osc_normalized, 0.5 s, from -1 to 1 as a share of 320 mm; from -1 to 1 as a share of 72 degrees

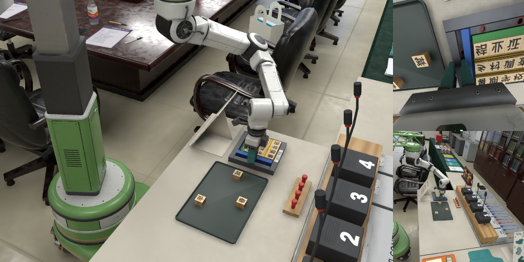R 632 -160 44, 0 -1 -100, 40 92 -1, 16. Base. Camera 428 -1314 1042, -1 80 -61, 100 3 3

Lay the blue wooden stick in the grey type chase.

[0.004, 0.009, 0.005, 0.000, 0.000, 0.000, 0.64, 0.000, 0.000, 0.000]
